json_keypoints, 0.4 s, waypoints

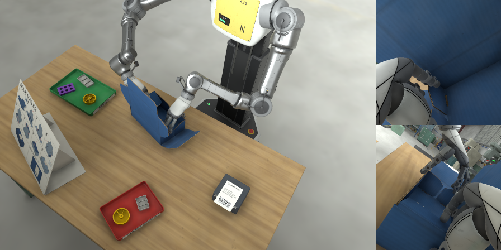R 571 -168 858, 4 31 -95, 13 94 31, 28, tips 15 21 121, 17 82 122, 7 47 78, -11 43 71. L 572 31 876, 8 1 -100, -100 -3 -8, 104, tips 9 12 133, 25 -109 136, 7 -126 131, -11 -106 131. Base. Camera 1223 614 2052, -47 -36 -81, -65 76 4
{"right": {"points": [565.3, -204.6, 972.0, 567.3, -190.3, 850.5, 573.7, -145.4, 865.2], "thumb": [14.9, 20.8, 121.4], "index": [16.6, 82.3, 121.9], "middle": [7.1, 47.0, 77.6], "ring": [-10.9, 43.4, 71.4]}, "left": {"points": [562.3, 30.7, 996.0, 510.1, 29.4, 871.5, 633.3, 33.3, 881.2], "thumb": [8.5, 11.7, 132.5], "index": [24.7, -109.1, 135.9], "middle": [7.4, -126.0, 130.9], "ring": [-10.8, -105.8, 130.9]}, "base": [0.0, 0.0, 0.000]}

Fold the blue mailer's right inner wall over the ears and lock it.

{"right": {"points": [569.5, -177.0, 964.3, 566.9, -193.2, 843.4, 573.0, -150.2, 845.3], "thumb": [15.7, 25.3, 121.9], "index": [16.4, 82.3, 122.8], "middle": [7.0, 47.0, 80.0], "ring": [-10.9, 43.5, 71.8]}, "left": {"points": [566.5, 32.1, 987.5, 511.5, 30.4, 865.7, 629.0, 34.7, 869.4], "thumb": [8.5, 8.8, 133.5], "index": [24.4, -108.4, 136.4], "middle": [6.2, -111.2, 135.3], "ring": [-10.9, -105.6, 130.9]}, "base": [0.1, -0.5, 0.000]}
